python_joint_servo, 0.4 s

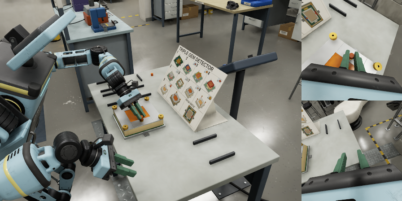R joints 147 94 -107 116 -101 54 19, 524 -480 168, 76 9 -64, 12 -99 0, 34. L joints 117 16 -92 95 -120 48 40, 585 -93 77, 48 -56 -68, -76 -65 0, 15. Torso joints 390. Base. Camera 554 -1004 749, 7 84 -54, 99 -12 -5
right.servo_j([2.564, 1.640, -1.860, 2.021, -1.770, 0.936, 0.334])
right.gripper.move(0.034)
left.servo_j([2.038, 0.288, -1.606, 1.654, -2.091, 0.838, 0.703])
left.gripper.move(0.015)
torso.move(0.390)
base.move(0.000, 0.000, 0.000)

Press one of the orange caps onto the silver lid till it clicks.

right.servo_j([2.563, 1.636, -1.862, 2.016, -1.769, 0.933, 0.333])
left.servo_j([2.017, 0.283, -1.615, 1.643, -2.108, 0.829, 0.702])
left.gripper.move(0.000)
